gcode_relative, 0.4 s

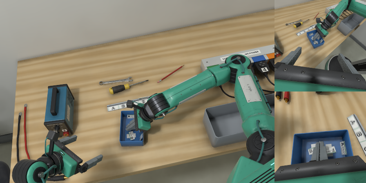R 586 -224 40, 52 34 -78, 55 -84 0, 1. L 592 4 290, -16 -75 -64, -98 17 5, 110. Camera 212 198 1128, 33 -46 -83, -88 -48 -9

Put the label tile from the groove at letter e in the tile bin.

T1 G91 G1 X0.1 Y0.5 Z-1.3 A0.0 B0.0 C0.0 S0.2
T2 G91 G1 X0.0 Y0.1 Z0.0
